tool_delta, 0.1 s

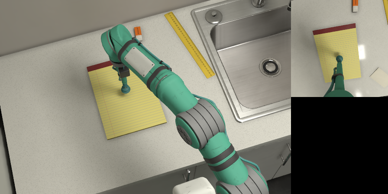R -122 1514 782, 0 100 0, 96 0 29, 40. Camera 1559, -3 90 44, 100 3 0

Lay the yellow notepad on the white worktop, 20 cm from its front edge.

R501499507
